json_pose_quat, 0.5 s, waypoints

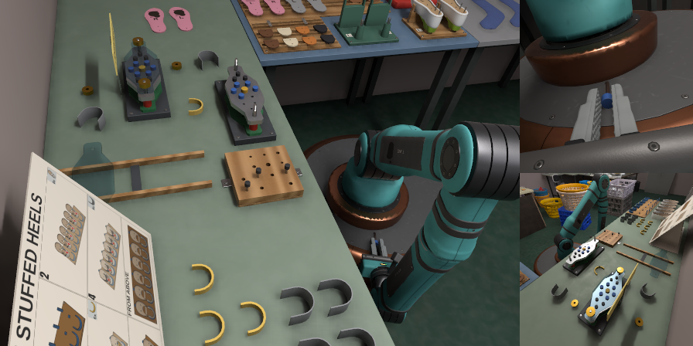R 196 132 456, -78 -60 -18, -61 79 0, 14. Camera 1024 349 1512, -53 -44 -72, -70 72 7
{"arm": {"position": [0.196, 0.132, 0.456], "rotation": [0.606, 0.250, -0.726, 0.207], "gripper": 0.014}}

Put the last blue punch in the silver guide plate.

{"arm": {"position": [0.213, 0.144, 0.484], "rotation": [0.605, 0.250, -0.727, 0.207], "gripper": 0.009}}
